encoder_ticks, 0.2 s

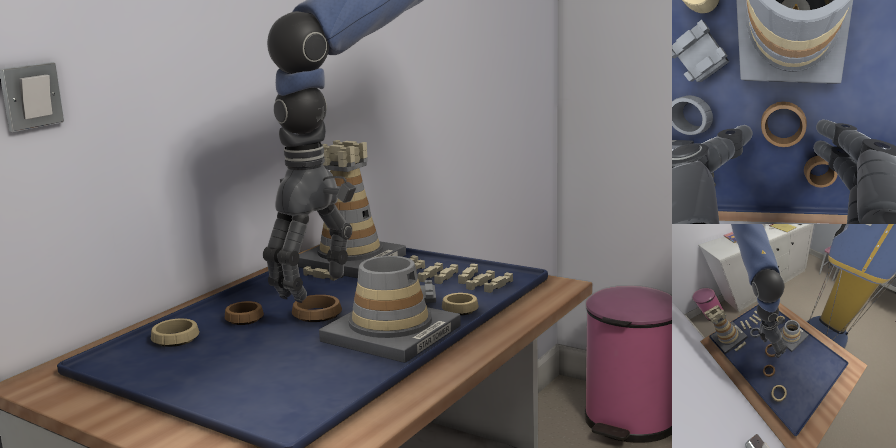R joints 98 22 -118 94 -65 6 76, 786 -73 70, -1 0 -100, 6 100 0, 83, tips 0 -53 177, 15 52 178, -15 52 178. Torso joints 704. Base. Camera -23 945 515, 58 -77 -27, -81 -58 -7
3167,2298,704,3123,1309,2114,2908,83,0,-53,177,15,52,178,-15,52,178,704,0,0,2048

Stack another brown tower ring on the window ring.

3158,2297,702,3116,1314,2108,2903,84,0,-54,177,15,53,178,-15,52,178,704,0,0,2048
